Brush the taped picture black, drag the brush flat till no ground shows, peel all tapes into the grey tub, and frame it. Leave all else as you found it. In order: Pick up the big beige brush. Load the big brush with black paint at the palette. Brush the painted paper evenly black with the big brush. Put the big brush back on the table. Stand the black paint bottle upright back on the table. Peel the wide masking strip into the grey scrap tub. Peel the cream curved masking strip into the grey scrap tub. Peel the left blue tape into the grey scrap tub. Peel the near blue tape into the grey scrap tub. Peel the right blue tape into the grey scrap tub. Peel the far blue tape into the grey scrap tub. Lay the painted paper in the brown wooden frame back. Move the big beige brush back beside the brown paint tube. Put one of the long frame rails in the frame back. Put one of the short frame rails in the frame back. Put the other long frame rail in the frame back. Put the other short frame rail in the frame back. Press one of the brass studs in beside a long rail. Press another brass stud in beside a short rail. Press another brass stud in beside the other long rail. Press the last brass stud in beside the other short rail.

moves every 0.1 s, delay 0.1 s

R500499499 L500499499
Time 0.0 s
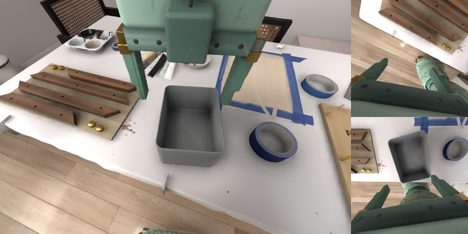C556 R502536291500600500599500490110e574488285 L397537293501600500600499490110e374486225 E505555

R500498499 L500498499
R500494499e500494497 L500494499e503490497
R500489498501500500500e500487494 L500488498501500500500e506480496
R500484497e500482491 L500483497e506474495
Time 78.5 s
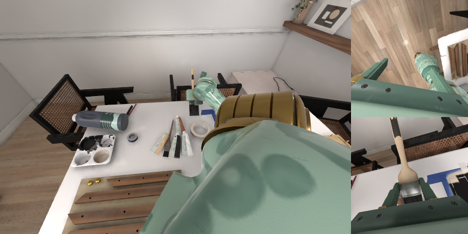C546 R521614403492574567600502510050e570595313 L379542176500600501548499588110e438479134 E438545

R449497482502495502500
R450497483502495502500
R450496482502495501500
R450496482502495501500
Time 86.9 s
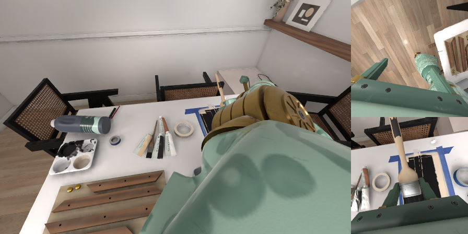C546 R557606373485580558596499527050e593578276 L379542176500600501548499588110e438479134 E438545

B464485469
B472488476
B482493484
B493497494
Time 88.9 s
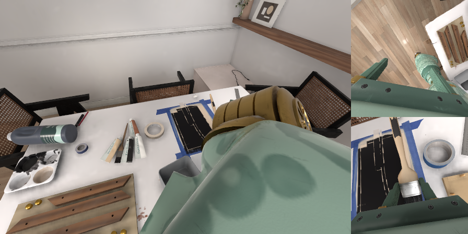C546 R556637375486582556596499526050e580592274 L379542176500600501548499588110e438479134 E438545

R497500512
R496499514
R494499521
R492499530
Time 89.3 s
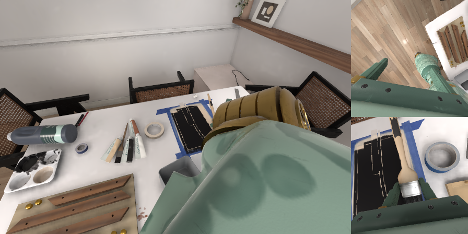C545 R555639381487582555596498526050e579594280 L379542176500600501548499588110e438479134 E438545

R490499535
R490499535
R490499534
R490499535
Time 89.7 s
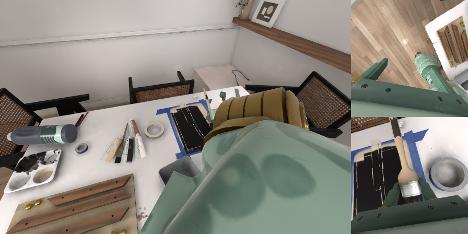C546 R551639395487583555596498526050e577595295 L379542176500600501548499588110e438479134 E438545

R490499535
R490499534
R490499534
R490499534500500501500
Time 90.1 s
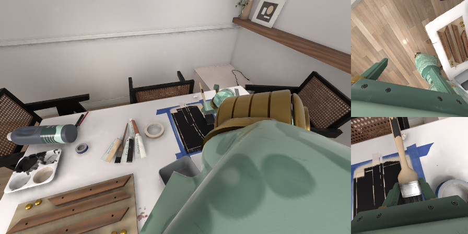C546 R546639411487582555596498526050e572595311 L379542176500600501548499588110e438479134 E438545

R490499534
R490499534
R490499535
R490499535
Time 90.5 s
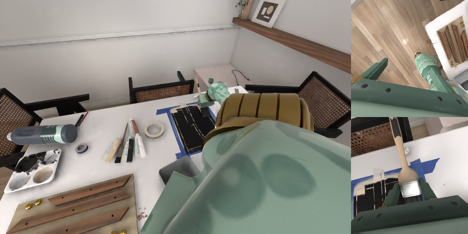C546 R542639426486583555596499526050e565591326 L379542176500600501548499588110e438479134 E438545

R489500534
R489500534
R489499534
R490499532
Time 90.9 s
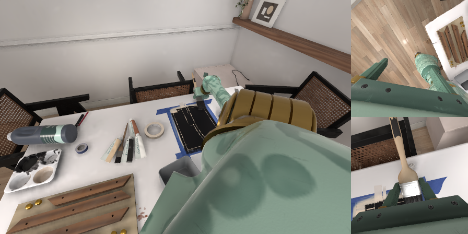C546 R537639442486583555596499526050e553583341 L379542176500600501548499588110e438479134 E438545

R494499519
R498499506
hold
hold
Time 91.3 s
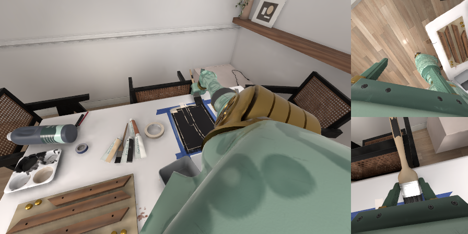C546 R535639451486583555596499526050e543574351 L379542176500600501548499588110e438479134 E438545

hold
hold
hold
R500500499
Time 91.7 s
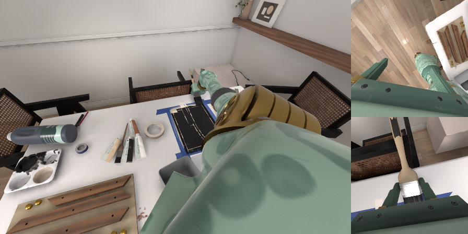C546 R535639451486583555596498526050e542574351 L379542176500600501548499588110e438479134 E438545

hold
hold
hold
R500485498502500501500
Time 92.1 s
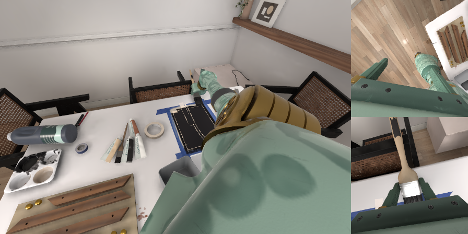C546 R535639451486583555596499526050e543575351 L379542176500600501548499588110e438479134 E438545

R501471495503500501500
R503466493503500501500
R499468493503500501500e517507489
R481478486503499501500e508514486
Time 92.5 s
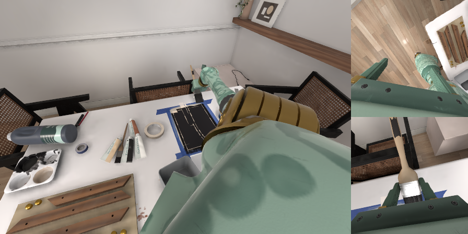C545 R535629449486581558597498526050e551578346 L379542176500600501548499588110e438479134 E438545

R463488478503498501500e503520483
R456492475503498502500e498521483
R454493474503497502500
R454493474503497502500
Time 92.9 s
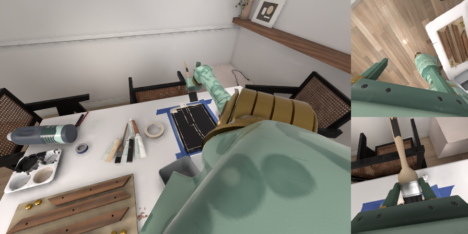C546 R519622439483577561596499528050e552588337 L379542176500600501548499588110e438479134 E438545

R454493474503497502500
R454493475504497502500
R454493475504497502500
R454493475503498502500
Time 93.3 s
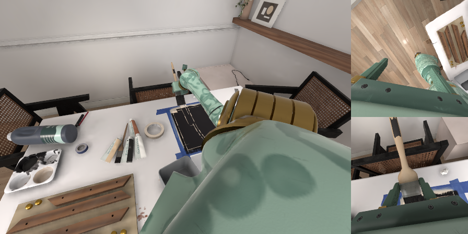C546 R501619429479573564595500532050e549593333 L379542176500600501548499588110e438479134 E438545

R454493474503498501500
R455493474503497501500
R455493474503497502500
R454493474504497502500
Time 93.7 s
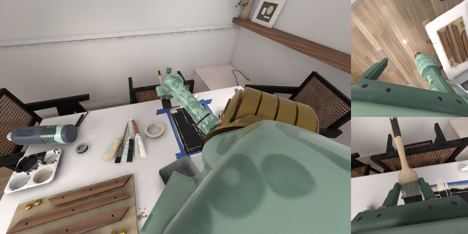C546 R478616417474569567594500535050e537600328 L379542176500600501548499588110e438479134 E438545

R455493475504497502500
R455493475503498502500
R454493474503498502500
R454492474503497501500
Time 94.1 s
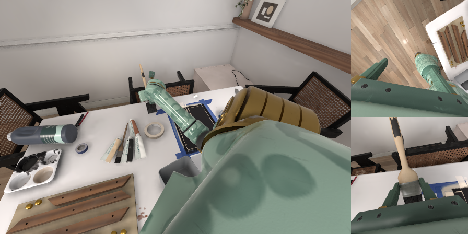C546 R461613407471565570592500538050e528602324 L379542176500600501548499588110e438479134 E438545

R455492474503497501500
R456493474504497502500
R455493474504497502500e474499492
R455493474503498502500e472497493
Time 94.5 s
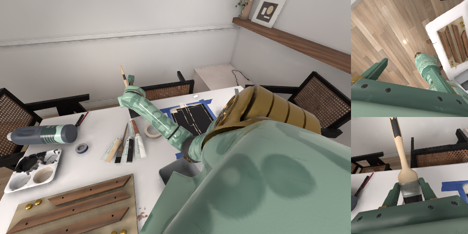C546 R440610395467561572591500542050e515604319 L379542176500600501548499588110e438479134 E438545

R455493474503498502500
R455493474503497502500
R456492474503497502500
R455492474504497502500
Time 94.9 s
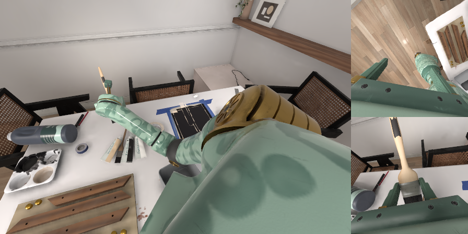C545 R420607384463556574589500545050e502602315 L379542176500600501548499588110e438479134 E438545

R455493474504497501500
R455493473503498501500e470486492
R455492473503498502500e471483493
R456492474503497502500
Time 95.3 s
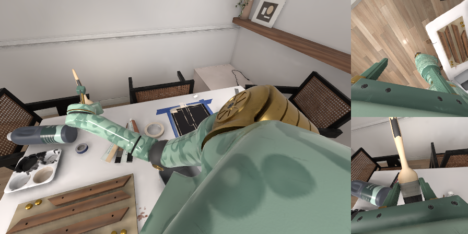C545 R399604372459551576588499548050e488596311 L379542176500600501548499588110e438479134 E438545

R459493476503497502500
R475496485
R493498495
R501499500
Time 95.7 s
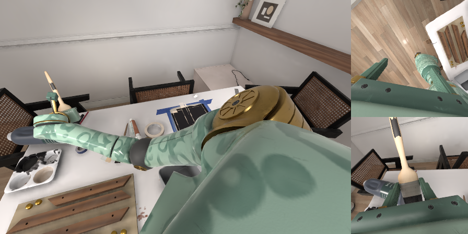C545 R383602363456547576586499550050e477589307 L379542176500600501548499588110e438479135 E438545

hold
hold
hold
hold
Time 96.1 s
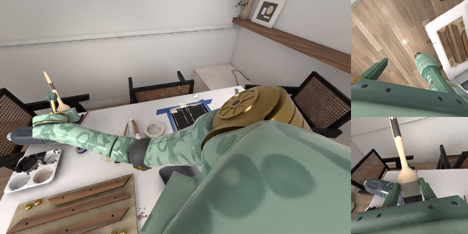C545 R383601363455547576586500551050e477589307 L379542176500600501548499588110e438479134 E438545

R502499500
hold
hold
R500500500
